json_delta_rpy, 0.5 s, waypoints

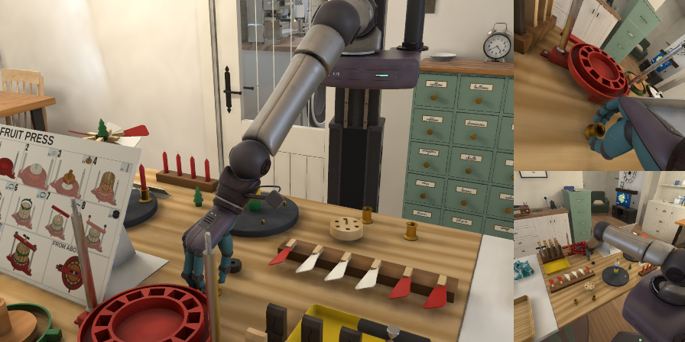R 762 -150 26, 0 0 -100, 86 -51 0, 25, tips 15 27 124, 24 68 125, 7 67 125, -10 40 66, -21 39 59. Base. Camera 1442 183 537, -88 -31 -36, -32 95 -3

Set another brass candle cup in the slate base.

{"arm": {"position": {"x": 0.2, "y": -0.4, "z": -2.0}, "rotation": {"roll": 0.0, "pitch": -0.1, "yaw": 0.0}, "grip": 0.14, "thumb": {"thumb_x": -0.4, "thumb_y": 4.4, "thumb_z": 0.5}, "index": {"index_x": 0.3, "index_y": -8.4, "index_z": 0.3}, "middle": {"middle_x": 0.0, "middle_y": -5.5, "middle_z": 0.6}, "ring": {"ring_x": 0.0, "ring_y": 0.1, "ring_z": 0.9}, "little": {"little_x": 0.0, "little_y": -0.6, "little_z": 0.3}}}
